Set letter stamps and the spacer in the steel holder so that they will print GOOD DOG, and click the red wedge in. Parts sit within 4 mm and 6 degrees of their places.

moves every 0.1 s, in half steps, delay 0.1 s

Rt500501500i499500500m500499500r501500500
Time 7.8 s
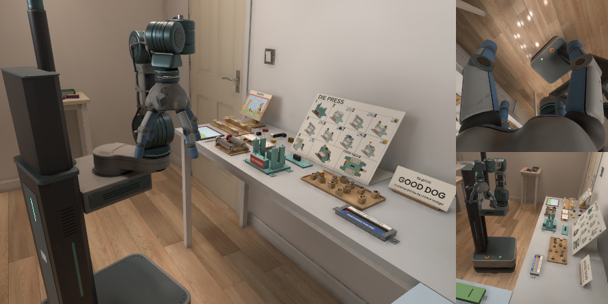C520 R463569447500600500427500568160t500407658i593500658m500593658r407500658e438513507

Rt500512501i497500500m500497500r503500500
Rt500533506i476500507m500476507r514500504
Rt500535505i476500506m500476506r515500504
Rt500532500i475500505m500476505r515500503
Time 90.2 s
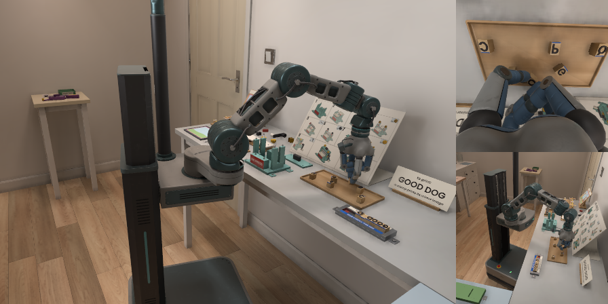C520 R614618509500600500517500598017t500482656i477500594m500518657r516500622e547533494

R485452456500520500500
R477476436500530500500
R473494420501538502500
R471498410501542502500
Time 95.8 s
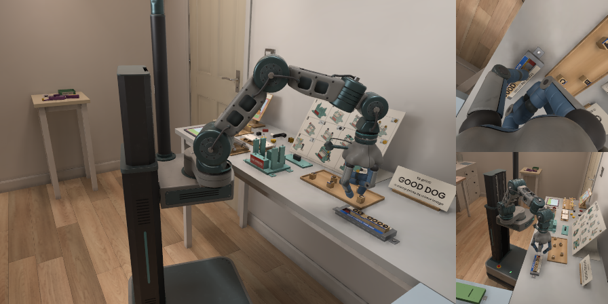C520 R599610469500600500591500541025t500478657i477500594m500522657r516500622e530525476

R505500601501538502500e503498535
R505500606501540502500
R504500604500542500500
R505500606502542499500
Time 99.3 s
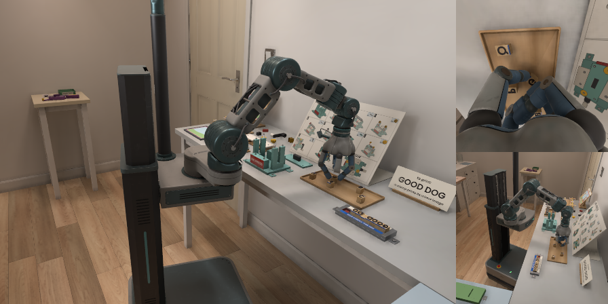C520 R602623520500600500597500476019t500481658i477500594m500519658r516500622e540528497

Rm500492497
Rt500505497m500491496
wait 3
R500484500
R499466498
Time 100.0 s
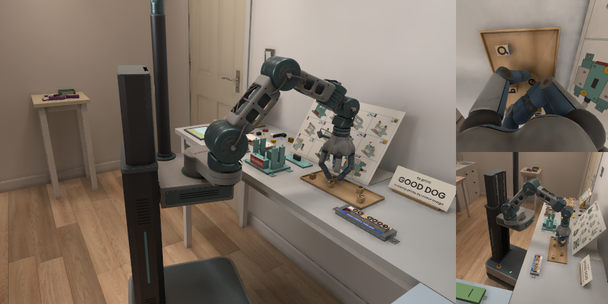C520 R602623520500600500597500476018t500482658i477500594m500518658r516500622e540528497

R498444490500496500500
R498436477500490500500
R496452450500480500500
R492478426501470502500
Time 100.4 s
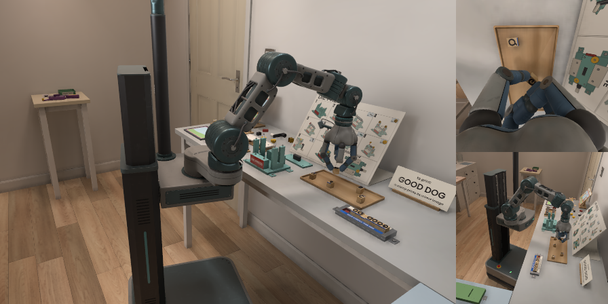C520 R602611516501600500598499481018t500482658i477500594m500518658r517500622e536525495

R490494407501464502500
R488498399500460500500
R488500397500458500500
R488500397500458500500
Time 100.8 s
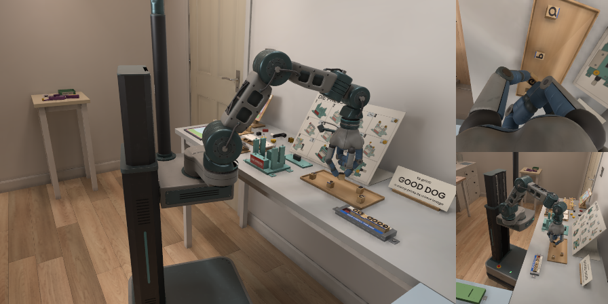C520 R599610496500600500600500508018t500482658i477500594m500518658r516500622e532523487

R488500397498458501500
R488500399498458501500e483508462
R489502406500460500500
R488506414500464500500
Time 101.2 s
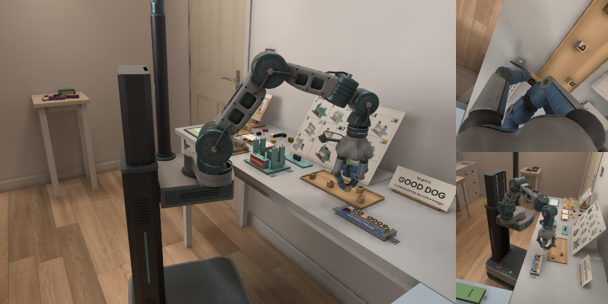C520 R597610475500600500592500538018t500482658i477500594m500518658r517500622e528524478

R492520441498474501500
R497532465498484501500
R498530484
R500518496
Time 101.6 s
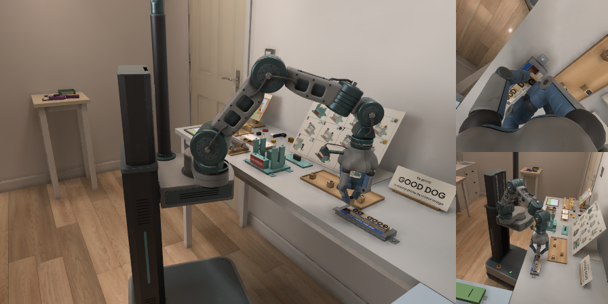C520 R596614463499600500584500554018t500482658i477500594m500518658r517500622e528526473

R501508502499500498500
R501502502
hold
hold
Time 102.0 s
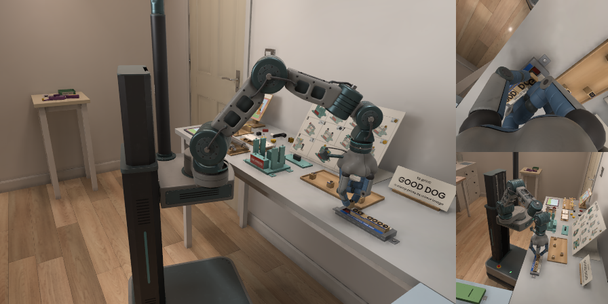C520 R595616463500600500584500554018t500482658i477500594m500518658r517500622e528526472

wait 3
R503504501
R503508501
R503512501
R500514500
